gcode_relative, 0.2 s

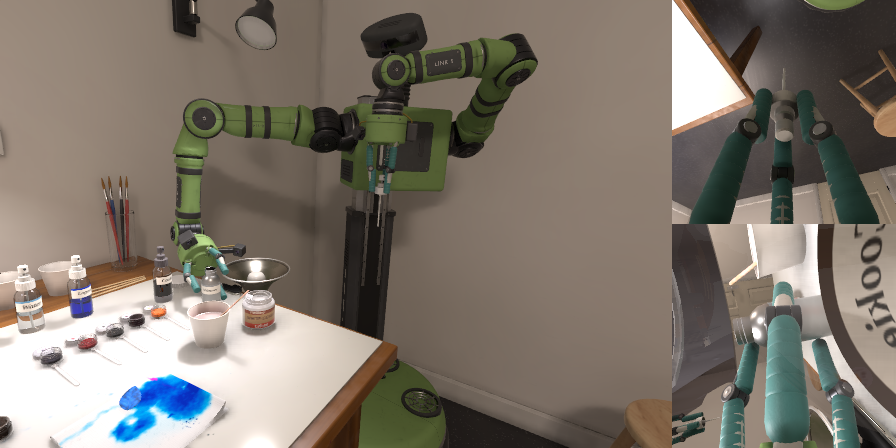R 325 -482 53, 91 34 -24, -1 -54 -84, 59. L 322 -136 258, 0 -1 -100, -74 68 -1, 24. Camera 1050 -419 353, -94 24 -23, 24 97 5

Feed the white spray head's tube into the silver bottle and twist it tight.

T1 G91 G1 X2.7 Y1.1 Z-5.9 A0.0 B0.2 C0.0 S56.3
T2 G91 G1 X0.0 Y0.0 Z0.0 A0.0 B0.0 C0.0 S0.0
